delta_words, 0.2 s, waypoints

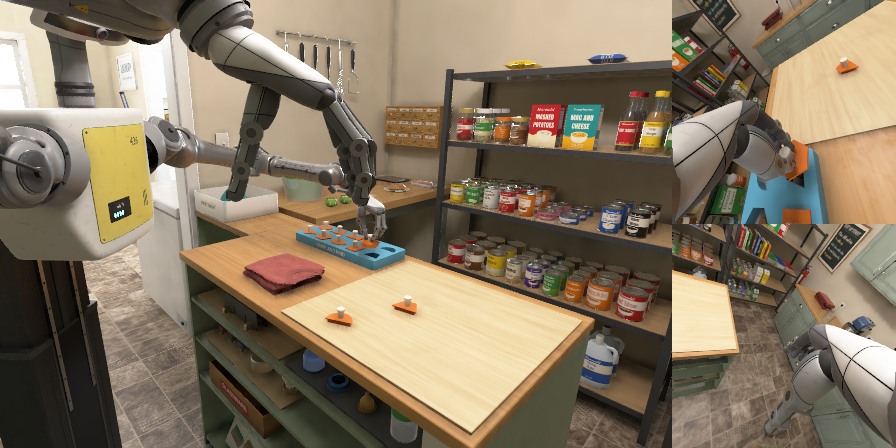R -38 79 395, 0 100 0, 100 0 -2, 104, tips 9 -10 133, 25 112 135, 7 113 135, -11 113 131. L 115 406 1233, 2 100 -1, -90 2 44, 8, tips 16 -36 134, 26 -61 136, 7 -60 135, -11 -46 60. Base. Camera 515, 0 28 96, 100 0 0

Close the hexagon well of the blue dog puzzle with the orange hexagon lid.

R right 0 tipaway 0 L right 5 away 50 ccw 10 close 8t500489497i499506498m499505498r500500500 B500500500
